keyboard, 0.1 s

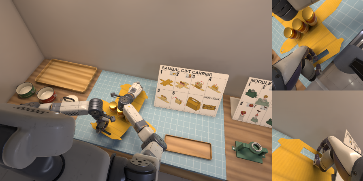R 10 960 741, 30 79 53, 38 -61 69, 4, tips 17 33 107, 18 59 109, 7 45 63, -10 43 56, -22 42 51. L -210 959 418, -30 79 -53, -38 -61 -69, 5, tips 17 -32 107, 18 -59 108, 6 -45 63, -10 -43 56, -22 -41 51. Base. Camera 1836, 0 80 60, 100 0 0

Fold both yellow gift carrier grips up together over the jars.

R> d2 f8 w3 k3 j2 x4 L> a2 f8 s3 i3 l2 x5
